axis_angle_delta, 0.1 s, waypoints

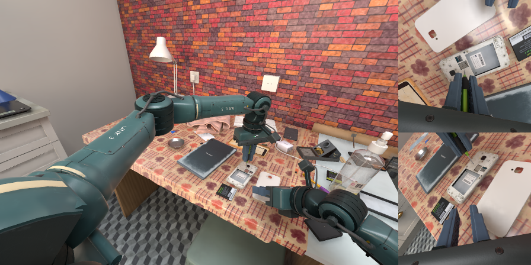R 493 97 46, 33 76 -56, 74 -58 -34, 18. L 591 177 72, 1 -1 -100, -75 66 -1, 11. Base. Head 35 30. Camera 103 52 455, 71 49 -51, 57 -82 0

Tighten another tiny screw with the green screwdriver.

right position: 0.1 -0.9 0.0; rotation: -0.20 0.85 -0.49 5.8; gripper: 1.8
left position: -0.5 0.1 0.0; rotation: -0.01 0.02 1.00 16.5; gripper: 0.0
base: 0.0 -0.1 0.0
head: -0.3 -0.1
